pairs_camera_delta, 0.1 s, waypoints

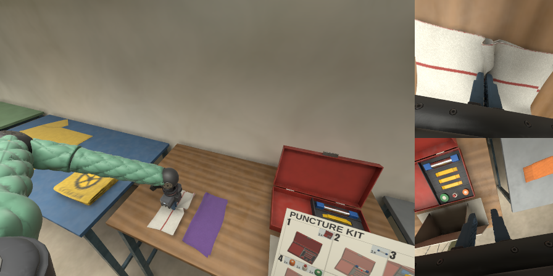R 726 190 431, 0 83 56, 92 22 -33, 26. L -167 344 810, 0 82 57, 38 -52 76, 4. Base. Camera 758, 0 -83 -56

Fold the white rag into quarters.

R: position x=+1 y=-1 z=+0 rotation rx=+0.0 ry=-0.1 rz=+0.0 | L: position x=-2 y=-10 z=-14 rotation rx=-0.1 ry=+0.4 rz=+0.3 grip=+2 | base forward=+0 left=+0 turn_left=+0.0
